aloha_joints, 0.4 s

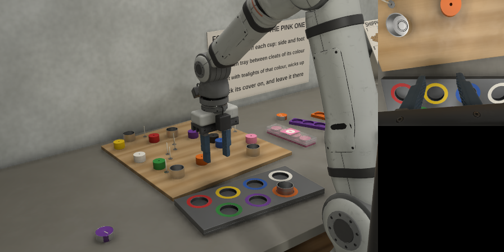R joints 0 12 116 0 53 1, 494 -2 88, 0 0 -100, -1 -100 0, 48. Torso joints 351. Base. Camera -315 558 529, 81 -48 -35, -53 -84 -6
[0.001, 0.201, 2.020, -0.005, 0.924, 0.012, 0.44, 0.351, 0.000, 0.000, 0.000]

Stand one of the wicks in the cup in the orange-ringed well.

[-0.093, 0.384, 1.759, -0.001, 0.998, 0.103, 0.44, 0.351, 0.000, 0.000, 0.000]
